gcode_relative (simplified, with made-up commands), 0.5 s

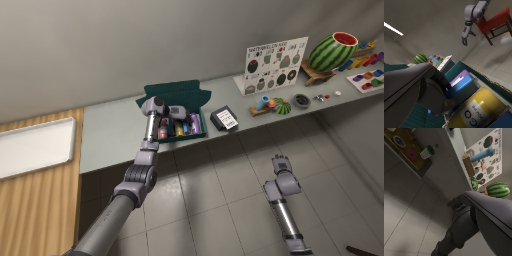R 352 -491 740, -5 -49 -87, 100 -3 -4, 96, tips 15 -12 123, 26 105 124, 5 106 125, -16 106 122, -40 102 103. L 610 40 838, 13 -28 -95, -3 96 -28, 15, tips 15 -32 124, 22 -62 125, 5 -62 125, -12 -61 122, -31 -59 109. Base. Camera 222 0 1543, 44 0 -90, -1 -100 0

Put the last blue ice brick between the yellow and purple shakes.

T2 G91 G1 X-0.8 Y-8.6 Z-13.6 A11.3 B3.9 C1.2 S0.7
